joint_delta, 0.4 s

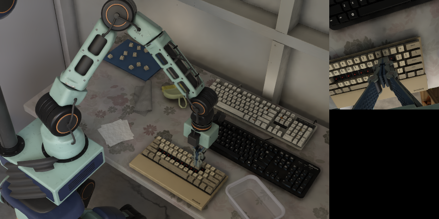R joints 15 35 -48 115 37 46 -84, 290 -347 52, 0 1 -100, 0 -100 -1, 0. Torso joints 252. Base. Camera -599 -873 1332, 56 42 -71, 60 -80 0

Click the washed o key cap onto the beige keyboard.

R514516518500515486489501 B500500500
